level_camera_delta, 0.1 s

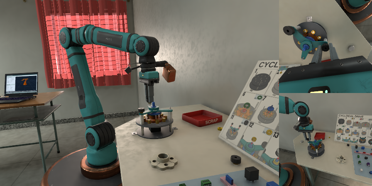R 35 159 762, 1 100 0, -33 0 94, 24. Camera 282, -1 17 99, 100 6 0

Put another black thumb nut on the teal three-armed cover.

R501502500500500500477
